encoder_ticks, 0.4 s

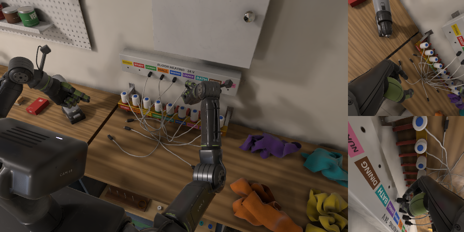R joints 68 15 -26 67 53 -81 161, 715 -100 243, 72 68 -9, -5 -8 -100, 1, tips 13 35 124, 16 57 125, 7 45 63, -10 43 56, -22 42 51. L joints 66 59 -25 116 93 -101 137, 441 218 299, 24 -86 -44, -37 -50 78, 15, tips 15 -26 125, 15 -69 125, 6 -43 74, -10 -40 66, -22 -39 60. Torso joints 426. Base. Camera -59 -299 875, 66 22 -72, 33 -94 1
2820,2216,1758,2815,2653,1130,3879,1,13,35,124,16,57,125,7,45,63,-10,43,56,-22,42,51,2804,2720,1763,3369,3109,900,3604,15,15,-26,125,15,-69,125,6,-43,74,-10,-40,66,-22,-39,60,426,0,0,2048

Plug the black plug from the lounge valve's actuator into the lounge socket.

2830,2207,1757,2795,2651,1134,3876,0,19,61,112,21,32,112,7,45,63,-10,43,56,-22,42,51,2804,2719,1762,3367,3108,900,3603,15,15,-26,125,15,-68,125,6,-43,74,-10,-40,66,-21,-39,60,426,0,0,2048
